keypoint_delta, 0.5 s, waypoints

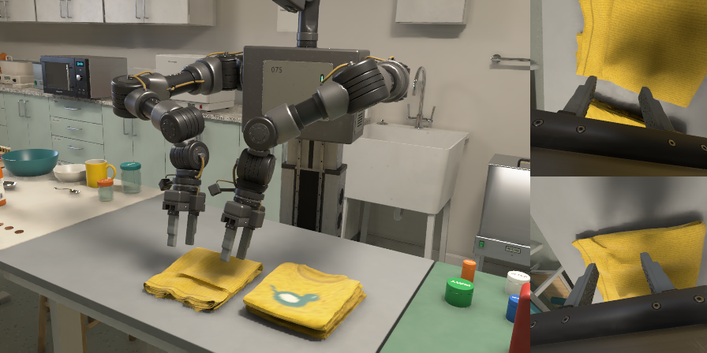R -188 470 1093, -6 95 -30, 47 29 84, 60. L -56 470 1020, -22 95 -22, 47 30 83, 60. Base. Camera 1318, 1 27 96, 100 -3 0

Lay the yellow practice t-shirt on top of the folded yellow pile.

R550514588485472472476495454 L550514586472494459480471476 B500500500
